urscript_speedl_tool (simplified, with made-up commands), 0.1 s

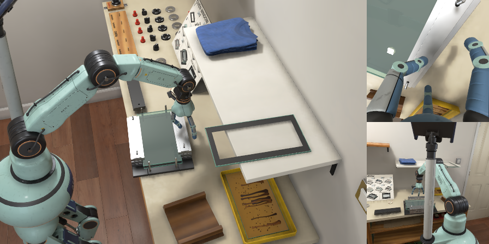R -46 1396 1283, -6 100 -1, 99 6 16, 94, tips 0 -8 147, 67 39 148, -68 40 147. Base. Camera 1491, -2 73 68, 100 3 0

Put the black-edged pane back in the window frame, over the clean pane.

speedl(in_tool([-0.005, -0.003, -0.015, 0.00, 0.00, 0.00]), a=5)
rq_move(78)
set_thumb([0.000, 0.000, 0.000])
set_index([0.000, 0.000, 0.000])
set_middle([0.000, 0.000, 0.000])
set_base([0.000, 0.000, 0.00])
